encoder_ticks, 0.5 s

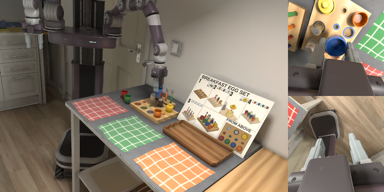R joints 8 -4 34 119 1 31 -8, 327 -221 1116, 0 1 -100, 0 -100 -1, 55. L joints 38 52 13 86 -4 23 18, 424 485 964, 6 9 -99, 80 -60 0, 44. Torso joints 851. Base. Camera 1655 275 1474, -90 10 -42, 6 99 11
2134,2004,2429,3403,2057,2404,1953,55,2484,2639,2200,3023,1999,2313,2258,44,851,0,0,2048

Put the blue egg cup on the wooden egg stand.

2134,2004,2429,3403,2057,2404,1953,55,2429,2722,2197,2951,2032,2301,2114,34,851,0,0,2048
